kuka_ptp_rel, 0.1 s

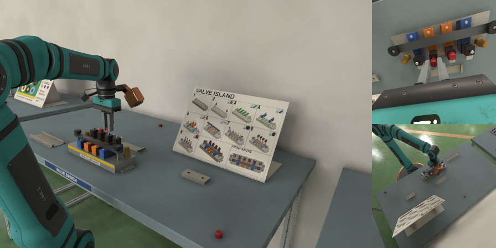R joints -15 -25 124 0 80 28, 390 90 127, 0 0 -100, 22 98 0, 17. Camera -385 -568 469, 88 37 -31, 40 -92 4

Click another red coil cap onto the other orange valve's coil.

PTP_REL {A1 0.00, A2 0.02, A3 0.15, A4 0.00, A5 -0.17, A6 0.00}
GRIP(7.7)
